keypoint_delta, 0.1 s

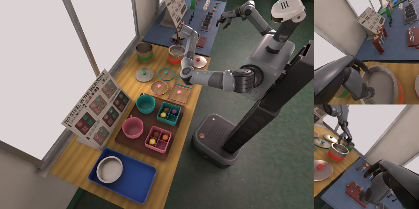R 507 790 1291, -23 97 8, -92 -25 30, 26, tips 17 17 123, 26 76 125, 6 43 74, -13 41 66. L 154 869 1147, 0 100 0, 41 0 -91, 26, tips 17 -17 124, 26 -75 125, 6 -44 75, -13 -41 66. Base. Camera 1026, -1 83 56, 100 1 0

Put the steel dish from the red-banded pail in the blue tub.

R500500500504501498495498501t500500500i500500500m500500500r500500500 L500501500502500496498500505t500500500i500498500m500500500r500500500 B500500500
